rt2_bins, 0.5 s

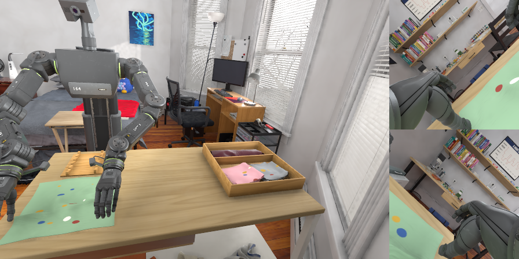R 743 -109 48, 44 2 -90, 90 5 44, 58, tips 13 2 104, 18 74 106, 3 73 105, -11 74 102, -23 73 92. L 736 132 46, 41 -4 -91, -90 10 -42, 64, tips 13 3 103, 18 -73 106, 4 -74 105, -11 -74 102, -23 -73 92. Base. Camera 1226 242 499, -89 27 -37, 25 96 8

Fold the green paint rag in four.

0 89 133 127 125 172 121 78 128 129 128 128 128 128 128 128 128 128 128 128 128 128 128 93 130 127 133 167 139 75 128 127 128 128 128 128 128 128 128 128 128 128 128 128 128 128 128 128
